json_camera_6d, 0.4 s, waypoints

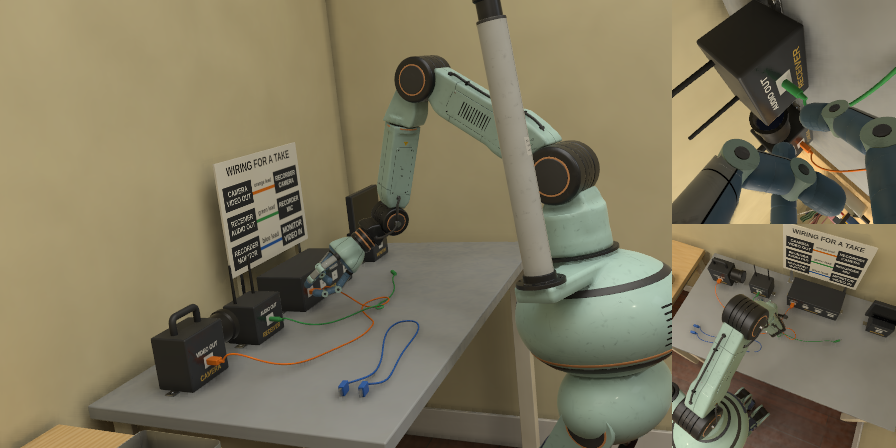R -59 147 1739, -76 65 -5, 46 48 -74, 31, tips 0 29 102, 18 11 146, -18 10 146. Base. Camera 587, -12 -97 -20
{"arm": {"position": [-0.059, 0.147, 1.739], "rotation": [0.462, 0.587, 0.666, 0.461, 0.483, -0.745], "gripper": 0.031, "thumb": [0.000, 0.029, 0.102], "index": [0.018, 0.011, 0.146], "middle": [-0.018, 0.010, 0.146]}, "base": [0.000, 0.000, 0.000]}

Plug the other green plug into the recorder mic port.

{"arm": {"position": [-0.058, 0.147, 1.740], "rotation": [0.461, 0.587, 0.665, 0.460, 0.482, -0.745], "gripper": 0.031, "thumb": [0.000, 0.029, 0.102], "index": [0.019, 0.010, 0.147], "middle": [-0.018, 0.010, 0.147]}, "base": [0.023, -0.055, 0.000]}
